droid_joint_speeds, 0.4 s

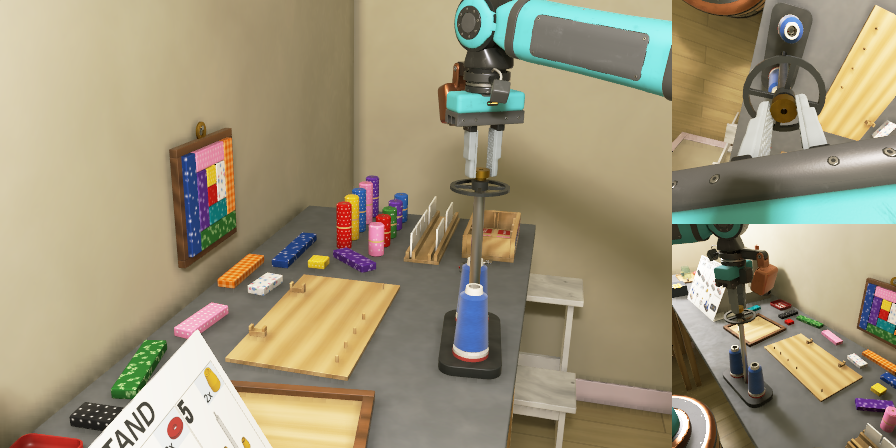R joints 21 -15 98 0 97 19, 460 -155 311, 0 0 -100, 65 76 0, 26. Base. Camera 30 867 572, 54 -78 -31, -82 -57 0

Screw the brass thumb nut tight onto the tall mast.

[0.00, 0.00, 0.00, 0.00, 0.00, 2.00, 0.82, 0.000, 0.000, 0.000]
